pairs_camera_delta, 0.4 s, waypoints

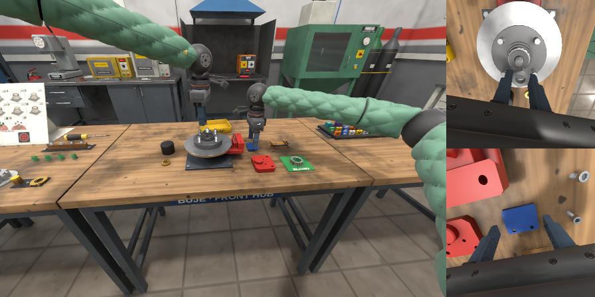R 138 -37 757, 0 85 52, -9 -52 85, 72. L -79 -108 631, 0 85 53, -14 52 -84, 26. Base. Head -6 31. Camera 410, 0 -85 -53

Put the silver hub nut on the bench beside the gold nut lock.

R: position x=-1 y=+0 z=+0 | L: position x=-136 y=+63 z=+1 rotation rx=+0.0 ry=+3.5 rz=+2.0 grip=-26 | base forward=+0 left=+0 turn_left=+0.0
